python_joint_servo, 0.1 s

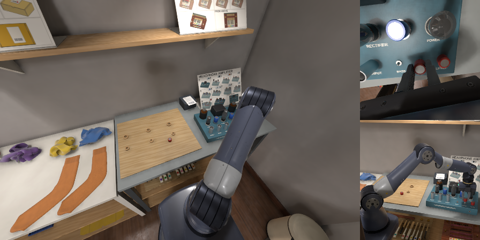R joints 55 60 49 0 71 -62, 410 -499 945, 0 0 -100, 13 -99 0, 25. Torso joints 540. Base. Camera 16 121 1567, 65 -26 -72, -37 -93 0
arm.servo_j([0.958, 1.043, 0.850, -0.004, 1.248, -1.083])
arm.gripper.move(0.025)
torso.move(0.540)
base.move(0.000, 0.000, 0.000)

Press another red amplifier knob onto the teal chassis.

arm.servo_j([0.959, 1.048, 0.851, -0.004, 1.243, -1.084])
arm.gripper.move(0.014)
